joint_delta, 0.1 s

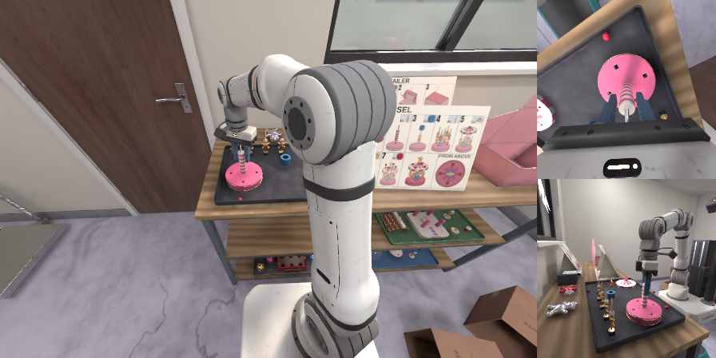R joints -26 17 93 0 70 48, 525 225 113, 1 0 -100, 38 92 0, 34. Torso joints 334. Base. Camera 5 147 518, 71 -3 -71, -4 -100 0

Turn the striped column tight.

R499500500497500197500 B500500500
